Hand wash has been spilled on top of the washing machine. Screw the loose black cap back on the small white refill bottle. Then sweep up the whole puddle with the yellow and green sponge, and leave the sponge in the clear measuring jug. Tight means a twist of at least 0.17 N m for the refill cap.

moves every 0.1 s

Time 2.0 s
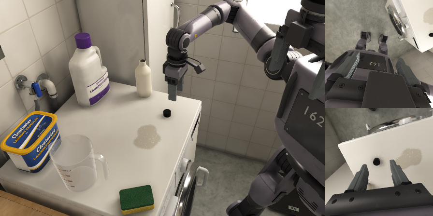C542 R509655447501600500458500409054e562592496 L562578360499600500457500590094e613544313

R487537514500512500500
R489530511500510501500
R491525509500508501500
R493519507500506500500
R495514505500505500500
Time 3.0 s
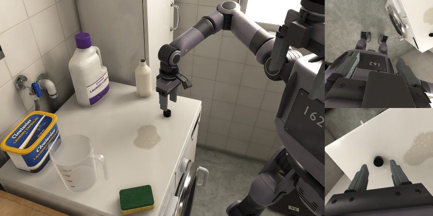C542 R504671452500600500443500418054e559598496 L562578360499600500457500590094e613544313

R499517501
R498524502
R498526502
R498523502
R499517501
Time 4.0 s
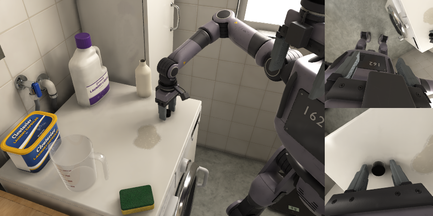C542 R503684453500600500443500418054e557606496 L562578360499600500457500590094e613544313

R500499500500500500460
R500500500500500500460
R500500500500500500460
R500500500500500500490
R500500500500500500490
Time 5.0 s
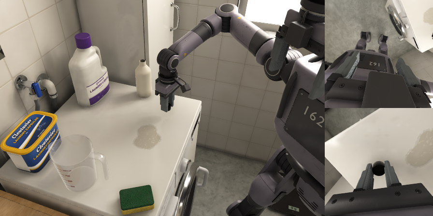C542 R503673453500600500443500418030e558601496 L562578360499600500457500590094e613544313

R501452499
R501448500
R500447500
R498447504e506483498
R494450509e504482496
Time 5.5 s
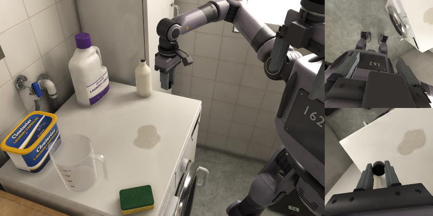C542 R502646454500600500443500418030e562591496 L562578360499600500457500590094e613544313

R487456519e501485495
R480466528
R474478536
R470490541
R471498540
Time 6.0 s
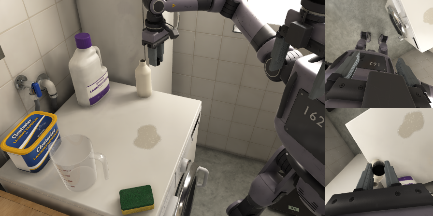C542 R490633471501600500443500418030e560585493 L562578360499600500457500590094e613544313

R473501537
R476502532
R479501528
R483501522
R487501516500500501500
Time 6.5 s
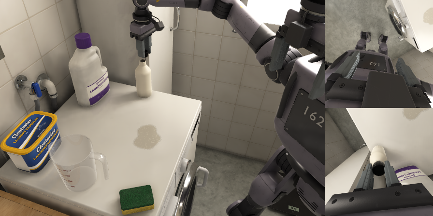C542 R480633486500600500443501418030e552584488 L562578360499600500457500590094e613544313

R492501510
R497500505
hold
R500500500
hold
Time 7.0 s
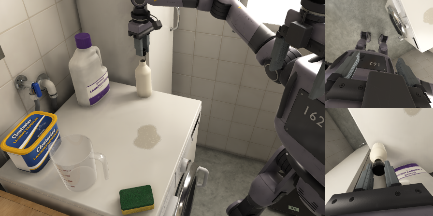C542 R478633488500600500443500418030e551584487 L562578360499600500457500590094e613544313

R500504501501500502500
R501509503503500506500
R502513504505501510500
R502515503507501513500e523520522
R501514500507500512500e521512516
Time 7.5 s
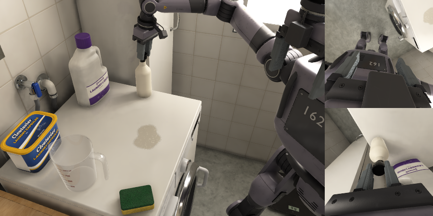C542 R479639489485598508443498418030e558589493 L562578360499600500457500590094e613544313

R501511499505499509500e517502509
R500507500503500506500
R499503501
R497502502
R496503502500500500500
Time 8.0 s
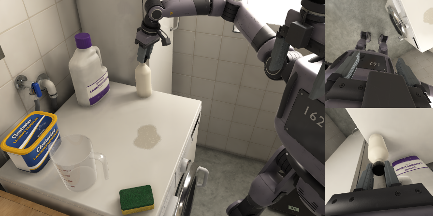C542 R478641489477597512443497418030e562590496 L562578360499600500457500590094e613544313

R497504502499500497500
R499503501496500492500
R500505500493500486500
R501508499492500484500
R500509499493500487500
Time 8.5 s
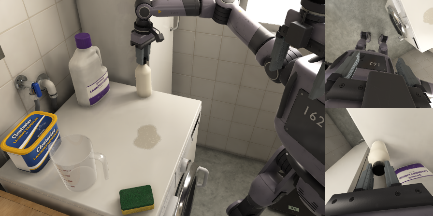C542 R478644489496600503443500418030e554590492 L562578360499600500457500590094e613544313

R500506499496500493500
hold
hold
hold
R500503499499503499500
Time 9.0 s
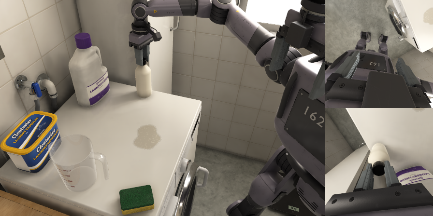C542 R478645489499600501442500418030e551589489 L562578360499600500457500590094e613544313

R500504499499512499500
R501506500500524499500
R501507501500536499500
R501507501500545499500
R501507501499549499500
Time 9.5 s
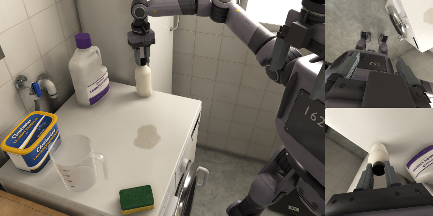C542 R478645489500600501408500461030e550588488 L562578359499600500457500590094e613544313

R501508501499549499500
R501508502500549499500
R502508501500549499500
R502509501499550500500
R502508502499549500500
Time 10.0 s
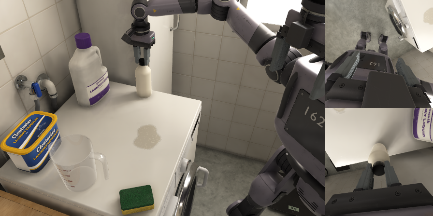C542 R478645489499600500411499545030e550585487 L562578359499600500457500590094e613544313

R501508502499549499500
R501509501500550499500
R501508501500549499500
R502508501500542500500
R501508501500525499500
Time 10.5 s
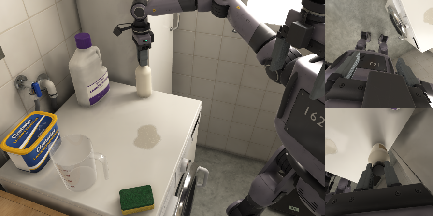C542 R478645489499600500469499595030e550581485 L562578359499600500457500590094e613544313

R501508501500509499500
hold
hold
R501501501500500500515
R502502501500499500500
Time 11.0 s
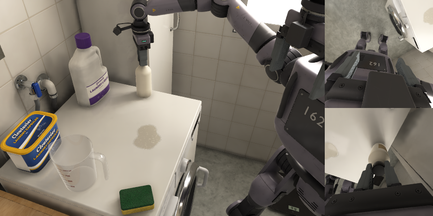C542 R478645489500600500472500596030e549581484 L562578360499600500457500590094e613545313

R501502501500491500500
R501502501500479500500
R500502501500463500500
R500501500500450500500
R501499500500444500500
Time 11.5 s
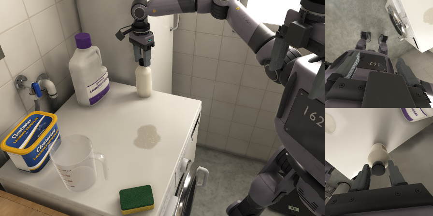C542 R478646489500600500424500565045e550583486 L562578360499600500457500590094e613545313

R501500500500442500500
R500500500500442500500
R500501500500442500500
R500500500500442500500
R500500500500442500500
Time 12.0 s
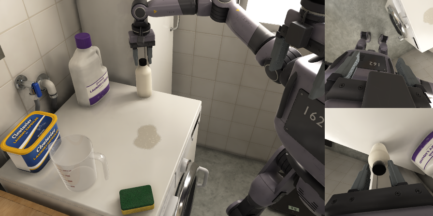C542 R478645489500600500405500467045e551587488 L562578360499600500457500590094e613544313

R500500500500441500500
R500501500500445500500
R500500500500465500500
hold
R500500500500498500500
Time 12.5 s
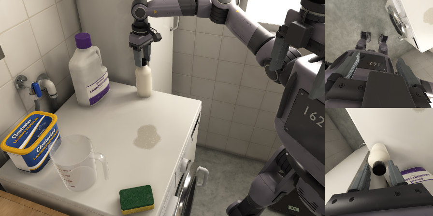C542 R478646489500600500443500418045e551589489 L562578360499600500457500590094e613544313

hold
R500500500500500500460
R500500500500500500460
R500500500500500500460
hold
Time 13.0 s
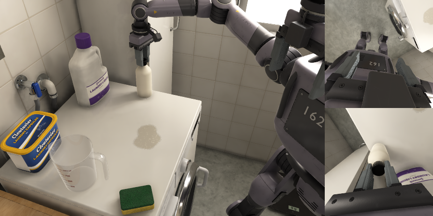C542 R478646489500600500443500418030e551589489 L562578360499600500457500590094e613544313

R500500500500500500470
R500501500
R499504500
R499507500
R500510500
